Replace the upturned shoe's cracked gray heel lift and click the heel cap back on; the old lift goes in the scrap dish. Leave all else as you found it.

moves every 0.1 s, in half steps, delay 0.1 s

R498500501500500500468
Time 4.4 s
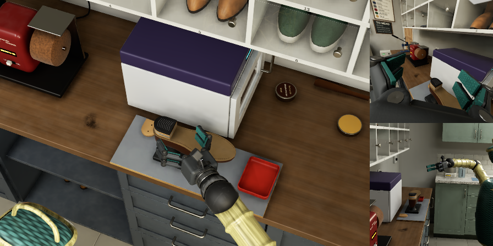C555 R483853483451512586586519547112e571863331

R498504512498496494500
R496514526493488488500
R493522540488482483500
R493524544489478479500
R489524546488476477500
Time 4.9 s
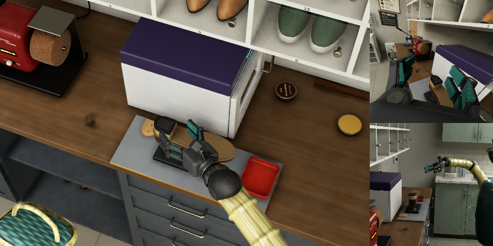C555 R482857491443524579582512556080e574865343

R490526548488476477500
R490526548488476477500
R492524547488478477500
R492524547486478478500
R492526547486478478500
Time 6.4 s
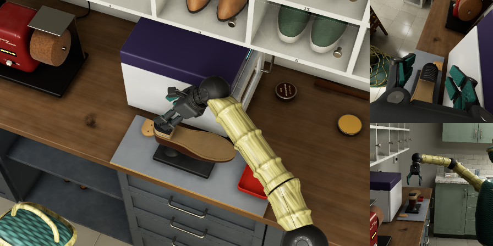C555 R473881526441577524539500592080e561856406

R481524510
hold
hold
R500500500
hold
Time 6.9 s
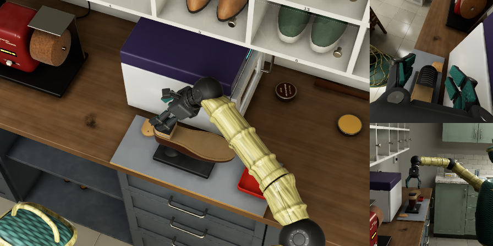C555 R471885527442577525539500592080e560856408

hold
R496514502
R495530504500502500500
R496542506
R497544503
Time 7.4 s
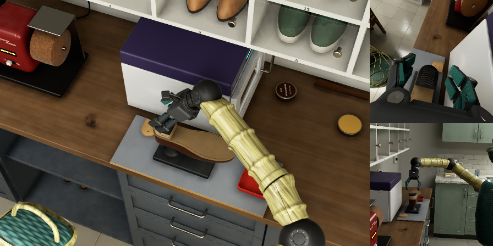C555 R470890528442577525540500592080e561858409

R498538501
R498528501
R498516501
hold
hold
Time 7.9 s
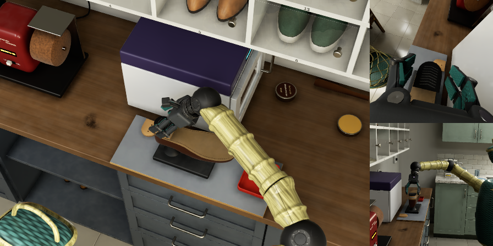C555 R470897528442577525540500592080e562861409

R499500498500502500469
hold
R500498500500500500500
hold
hold
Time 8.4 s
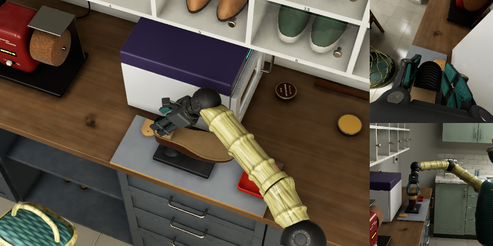C555 R470897528442577526540500592057e562861409

hold
R498492501
R498486501
R498480501
R503478497
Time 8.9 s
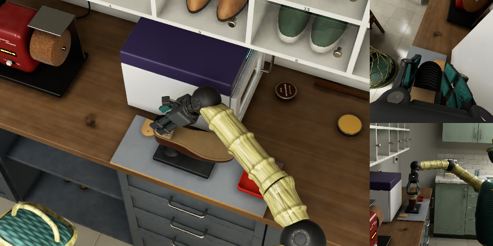C555 R470894528442577526540500592057e561860409

R525482487
R553490477e520506459
R577498467e529514444
R588506462
R579524466500498500500
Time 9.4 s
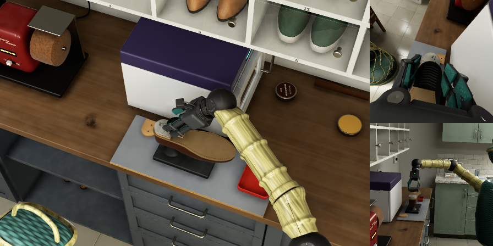C555 R485892522442577526540500591057e567863398

R563540473
R537540484
R515530494
R502514499
R498504501
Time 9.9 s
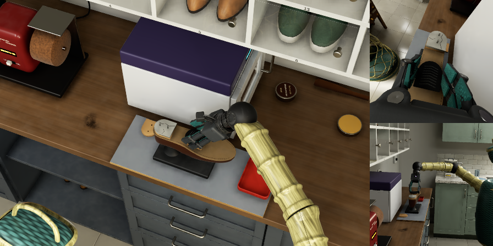C555 R494901518441577525540500592057e571868392

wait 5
R498498501
hold
hold
hold
R498498501500500500514
hold
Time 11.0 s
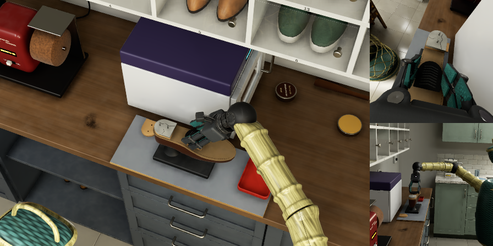C555 R494901518442577525540500592062e571868392

hold
hold
R498488501
R494468502
R472460510
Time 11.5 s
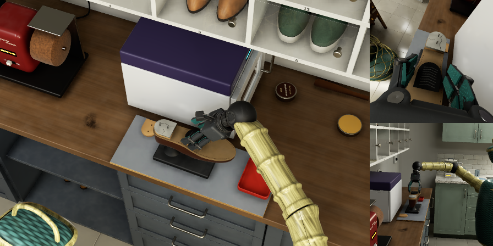C555 R494897518441577526540500592072e571867392

R437470525
R414486537
R408496539
R420502532
R443506524
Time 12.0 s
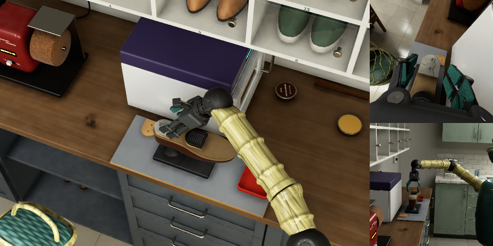C555 R474893527442577525539500592072e563860406

R467506514
R487502505
R497500499
hold
hold
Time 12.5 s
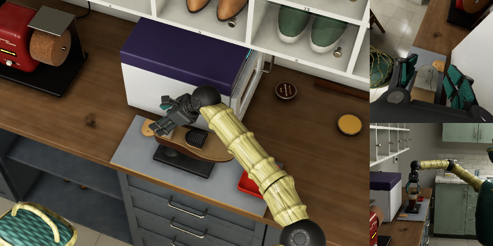C555 R469894528442577525540500592072e561860409

hold
R500510500
R500520500
R500522500
R500518500500502500500
R500510500
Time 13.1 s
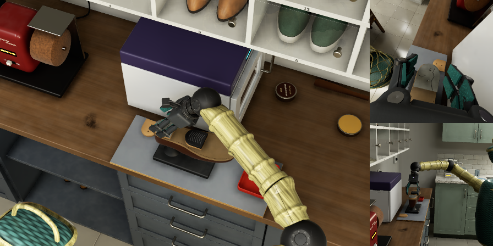C555 R470898528442577525540500592072e562861409

hold
hold
R498500501500500500484
hold
hold
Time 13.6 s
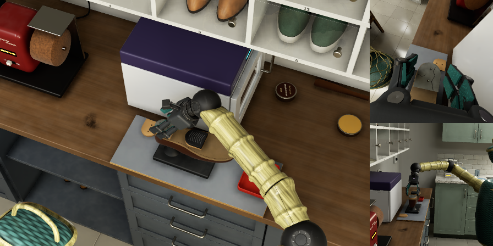C555 R470899528442577526540500592060e562862409

R500500500500500500497
hold
hold
hold
R499476498
R502452495
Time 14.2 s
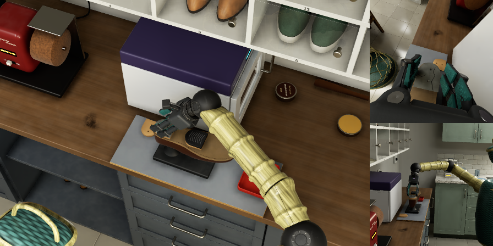C555 R470899528442577526540500592057e562861409

R518450477
R542464456
R563472438
R570478435
R573484436
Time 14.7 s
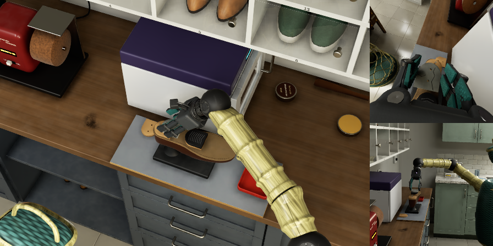C555 R480888518442577526541499591057e568861394

R577490437497498499500
R583500439
R584508442
R585516449
R585524455
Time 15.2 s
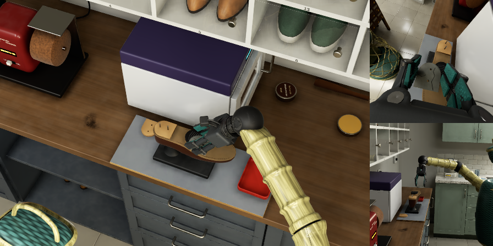C555 R502888501442577526540500592057e575868374

R587534465
R589540473
R585548481
R583556491
R578562504500498500500
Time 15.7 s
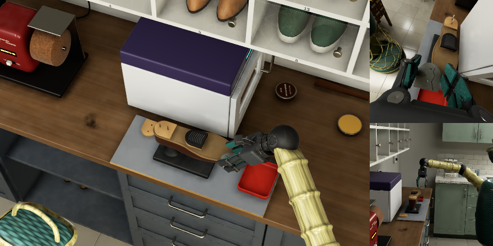C555 R526898493441577525540500592057e578878362

R573568513
R563572521
R552570526
R534556525
R519538518
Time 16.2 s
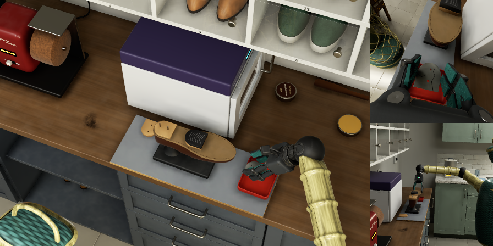C555 R544917498441577525539500592057e579885365

R506518508
hold
hold
hold
hold
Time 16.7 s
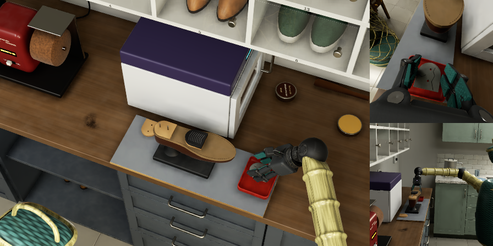C555 R545921499441577525539500592057e580885365

R500518500
R502536499
R502544499
R500538500
R498522501
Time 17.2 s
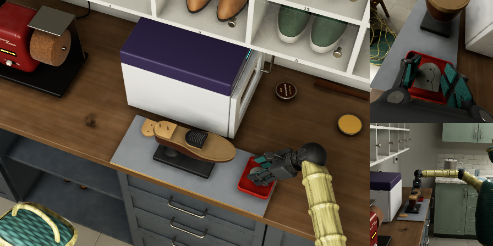C555 R546928499441577525539500592057e580887365

hold
hold
hold
R498500501500500500506
hold
hold
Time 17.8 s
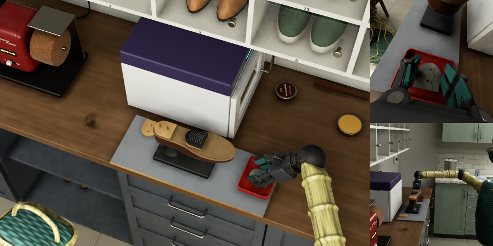C555 R546930500441577525539500592064e580888365

hold
R500486500
R500464500
R492444501500496496507
R480430504503486492500
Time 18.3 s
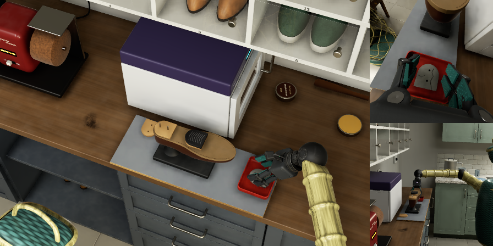C555 R546923500442577525538499592068e580886366

R463424509505478487500
R446422516506472484500
R430428525506468484500
R422436531506468482500
R416444533506468482500
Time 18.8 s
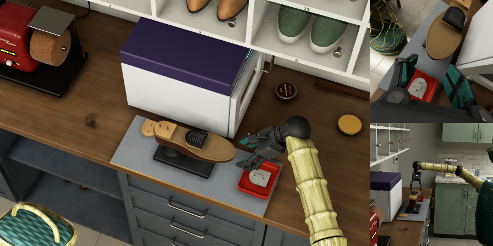C555 R531904505448584515512490599070e576874379

R413448535506468484500
R411456540506468484500
R409462541506468484500
R410466543506468484500
R410470543507470482500
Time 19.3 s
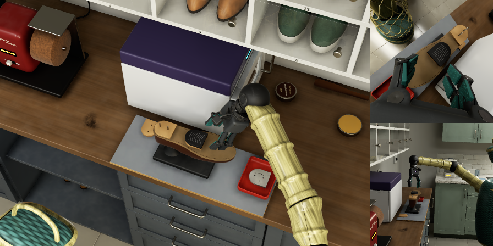C555 R507892515458591505480485597070e566862400

R408476545508470483500
R407480546506468484500
R407486548506468484500
R406492551508470483500
R406500551508470483500
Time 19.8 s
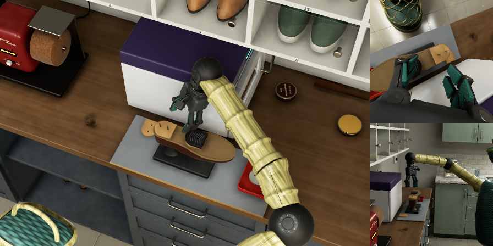C555 R481887528473596501450485585070e551853423

R408508550508468483500
R412520553508468483500
R416530553508470483500
R424546552508470483500
R436562549508468483500
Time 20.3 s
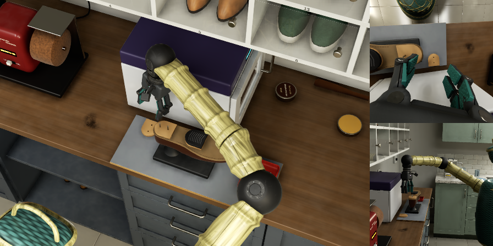C555 R458894543488599501425490565070e532850443

R456580540506468484500
R480594530508470483500
R503598518509472485500
R523598508506476489500
R527582502503486492500
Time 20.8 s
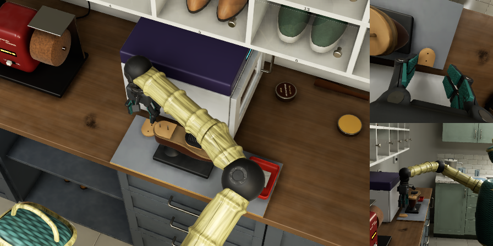C555 R454919550501600505409499542070e527859452

R521558498503494497500
R512530497
R506512498
hold
hold
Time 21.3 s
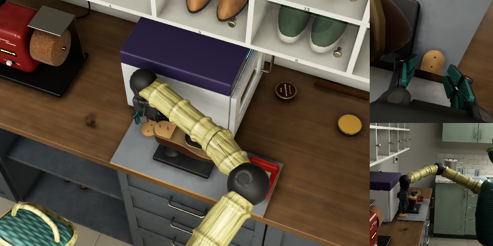C555 R457927550502600507408500539070e530862452

hold
hold
hold
R502500499
hold
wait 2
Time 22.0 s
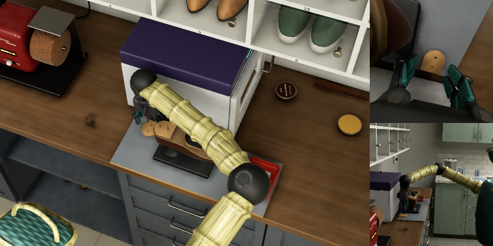C555 R457927550502600507408500539070e530862452

R496516502500502500500
R495530504500504500500
R496534506
R497528503
R498518501
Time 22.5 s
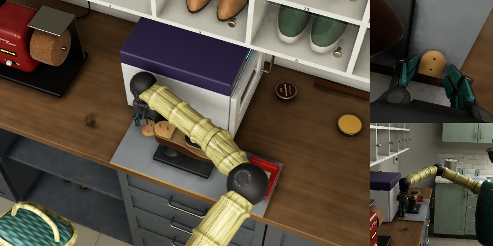C555 R457934551503600507409500541070e530865453

R500506500
hold
R499498498500500500479
hold
hold
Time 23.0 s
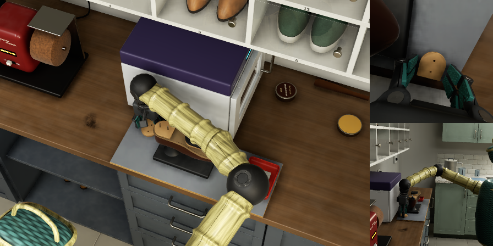C555 R457934551503600507409500541057e530865453

hold
hold
hold
R500484500
R498468501500504500500
R491454495500516500500
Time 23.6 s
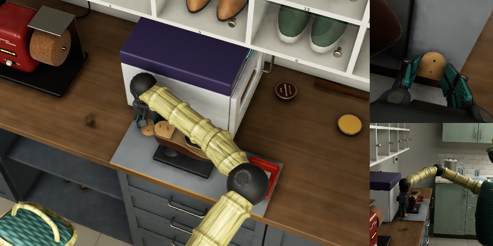C555 R457931551502600507409499542057e529864453

R483448490500528500500
R482442488499536498500
R486440488499538498500
R492440491500538500500
R498442490498538501500
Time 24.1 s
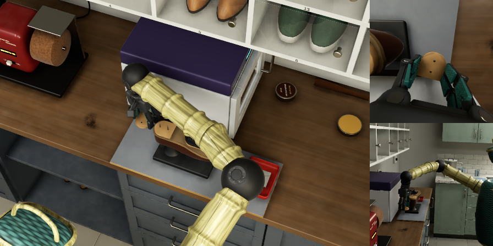C555 R453916548505600506427500569057e525853451

R505442491500538500500
R509440492500538500500
R514442492500538500500
R519444490500538500500
R525448487500538500500
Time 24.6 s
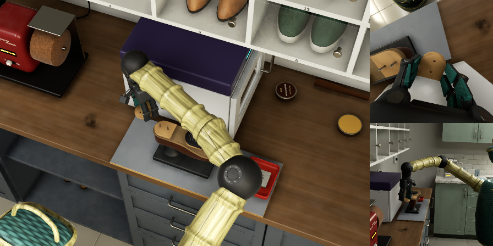C555 R456900545506600503457500590057e523843446

R531450485500538500500
R537456480500538500500
R543462478500538500500
R545474472498538501500
R544484466498538501500
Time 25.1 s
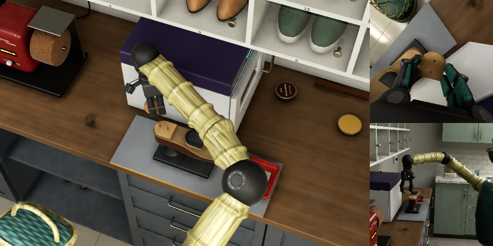C555 R467889540507600501492499600057e527836437

R542496460499538498500
R540506457499538498500
R534518457500538500500
R528526458498536501500
R521530463498532501500
